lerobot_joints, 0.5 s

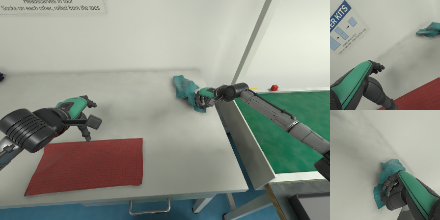R joints 46 43 -48 75 63 -41 -10, 621 -239 795, 10 6 -99, 88 46 12, 7, tips 17 41 119, 21 60 123, 4 65 124, -13 65 122, -28 67 110. L joints 11 50 -20 138 15 -76 49, 457 201 937, 26 0 -96, -96 -1 -26, 96, tips 15 13 123, 21 -106 124, 4 -106 125, -12 -107 122, -28 -104 103. Torso joints 266. Base. Head -6 41. Camera 128 -8 1319, 68 -7 -73, -10 -100 1
{"right_j1.pos": 46.4, "right_j2.pos": 42.9, "right_j3.pos": -48.2, "right_j4.pos": 75.4, "right_j5.pos": 63.2, "right_j6.pos": -41.1, "right_j7.pos": -9.7, "right_grip.pos": 7, "right_thumb_x.pos": 16.7, "right_thumb_y.pos": 40.9, "right_thumb_z.pos": 119.5, "right_index_x.pos": 21.0, "right_index_y.pos": 59.7, "right_index_z.pos": 123.1, "right_middle_x.pos": 4.0, "right_middle_y.pos": 65.1, "right_middle_z.pos": 124.0, "right_ring_x.pos": -12.8, "right_ring_y.pos": 65.1, "right_ring_z.pos": 121.8, "right_little_x.pos": -27.7, "right_little_y.pos": 67.4, "right_little_z.pos": 109.5, "left_j1.pos": 11.5, "left_j2.pos": 50.5, "left_j3.pos": -19.7, "left_j4.pos": 138.1, "left_j5.pos": 15.1, "left_j6.pos": -75.7, "left_j7.pos": 48.6, "left_grip.pos": 100, "left_thumb_x.pos": 15.1, "left_thumb_y.pos": 12.7, "left_thumb_z.pos": 122.9, "left_index_x.pos": 20.8, "left_index_y.pos": -105.7, "left_index_z.pos": 124.2, "left_middle_x.pos": 4.0, "left_middle_y.pos": -105.8, "left_middle_z.pos": 125.3, "left_ring_x.pos": -12.3, "left_ring_y.pos": -106.8, "left_ring_z.pos": 121.8, "left_little_x.pos": -27.5, "left_little_y.pos": -103.8, "left_little_z.pos": 102.5, "t1.pos": 265.7, "forward.pos": 0.0, "left.pos": 0.0, "turn_left.pos": 0.0, "pan.pos": -5.7, "tilt.pos": 41.3}

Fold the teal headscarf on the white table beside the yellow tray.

{"right_j1.pos": 46.7, "right_j2.pos": 42.6, "right_j3.pos": -48.3, "right_j4.pos": 74.9, "right_j5.pos": 63.4, "right_j6.pos": -41.6, "right_j7.pos": -9.8, "right_grip.pos": 40, "right_thumb_x.pos": 15.1, "right_thumb_y.pos": 18.8, "right_thumb_z.pos": 124.4, "right_index_x.pos": 21.0, "right_index_y.pos": 72.0, "right_index_z.pos": 125.8, "right_middle_x.pos": 4.0, "right_middle_y.pos": 73.5, "right_middle_z.pos": 125.8, "right_ring_x.pos": -12.8, "right_ring_y.pos": 72.8, "right_ring_z.pos": 121.8, "right_little_x.pos": -27.7, "right_little_y.pos": 75.2, "right_little_z.pos": 109.5, "left_j1.pos": 11.6, "left_j2.pos": 50.4, "left_j3.pos": -19.8, "left_j4.pos": 138.0, "left_j5.pos": 15.0, "left_j6.pos": -75.7, "left_j7.pos": 48.5, "left_grip.pos": 100, "left_thumb_x.pos": 14.9, "left_thumb_y.pos": 12.1, "left_thumb_z.pos": 123.0, "left_index_x.pos": 20.9, "left_index_y.pos": -105.8, "left_index_z.pos": 124.3, "left_middle_x.pos": 4.0, "left_middle_y.pos": -106.0, "left_middle_z.pos": 125.3, "left_ring_x.pos": -12.3, "left_ring_y.pos": -107.0, "left_ring_z.pos": 121.7, "left_little_x.pos": -27.6, "left_little_y.pos": -104.8, "left_little_z.pos": 102.3, "t1.pos": 265.8, "forward.pos": -0.1, "left.pos": 0.2, "turn_left.pos": 0.0, "pan.pos": -5.6, "tilt.pos": 41.4}
